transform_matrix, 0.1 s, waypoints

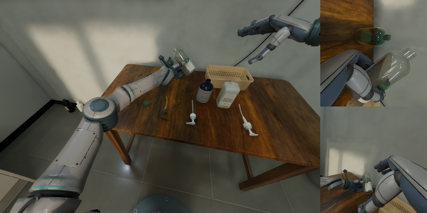R 569 -251 337, 24 63 -74, 85 23 47, 93, tips 15 -10 122, 21 103 119, 4 105 123, -13 105 119, -28 102 98. L 828 -90 125, 61 -77 20, -57 -26 78, 64, tips 14 -8 123, 21 -86 123, 3 -86 124, -13 -87 120, -28 -84 106. Camera 130 5 493, 68 5 -73, 7 -100 0
right matrix: -0.465 0.852 0.238 0.569 0.744 0.231 0.627 -0.251 0.480 0.469 -0.741 0.337; gripper: 0.093; thumb: 0.015 -0.010 0.122; index: 0.021 0.103 0.119; middle: 0.004 0.105 0.123; ring: -0.013 0.105 0.119; little: -0.028 0.102 0.098
left matrix: 0.548 -0.569 0.613 0.828 0.590 -0.256 -0.766 -0.090 0.592 0.782 0.196 0.125; gripper: 0.064; thumb: 0.014 -0.008 0.123; index: 0.021 -0.086 0.123; middle: 0.003 -0.086 0.124; ring: -0.013 -0.087 0.120; little: -0.028 -0.084 0.106

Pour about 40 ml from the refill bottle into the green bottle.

right matrix: -0.466 0.852 0.239 0.568 0.743 0.231 0.628 -0.251 0.480 0.470 -0.741 0.339
left matrix: 0.600 -0.499 0.625 0.830 0.649 -0.153 -0.745 -0.089 0.467 0.853 0.232 0.119; gripper: 0.050; thumb: 0.017 -0.026 0.122; index: 0.021 -0.079 0.124; middle: 0.004 -0.076 0.123; ring: -0.013 -0.086 0.120
